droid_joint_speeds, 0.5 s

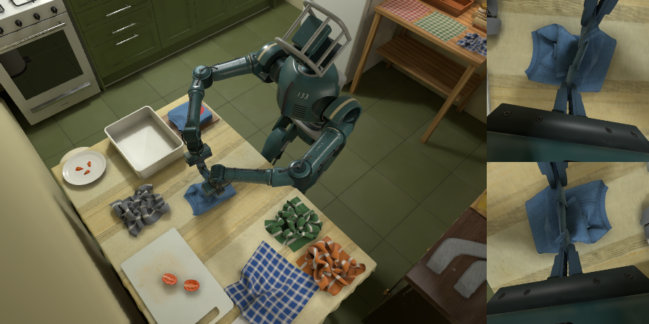R joints 85 25 -94 76 96 -71 -37, 546 -72 859, 2 26 -97, 100 -8 0, 5. L joints 86 17 -96 63 101 -73 -51, 566 47 857, -2 -24 -97, -100 8 0, 5. Torso joints 348. Base. Camera 952 732 2180, -36 -45 -82, -79 61 1

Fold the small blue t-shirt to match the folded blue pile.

[-0.13, -0.19, -0.06, -0.45, 0.06, 0.10, -0.29, 0.96, -0.16, -0.27, 0.00, -0.60, 0.02, 0.02, -0.34, 0.96, 0.001, 0.000, 0.000, 0.000]
